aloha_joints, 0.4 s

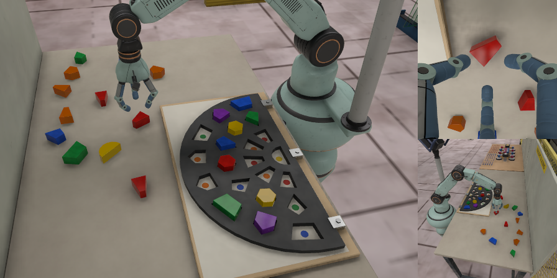R joints -3 34 80 1 61 31, 571 34 77, -1 1 -100, 88 -47 -1, 52, tips 0 -34 147, 29 17 147, -30 17 147. Torso joints 308. Base. Camera 583 918 742, -19 -70 -69, -97 24 2
[-0.054, 0.586, 1.394, 0.010, 1.073, 0.540, 0.36, 0.000, -0.034, 0.147, 0.029, 0.017, 0.147, -0.030, 0.017, 0.147, 0.308, 0.000, 0.000, 0.000]

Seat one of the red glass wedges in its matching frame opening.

[0.094, 0.836, 0.962, 0.018, 1.256, 0.370, 0.37, 0.000, -0.034, 0.147, 0.029, 0.017, 0.147, -0.030, 0.017, 0.147, 0.308, 0.000, 0.000, 0.000]
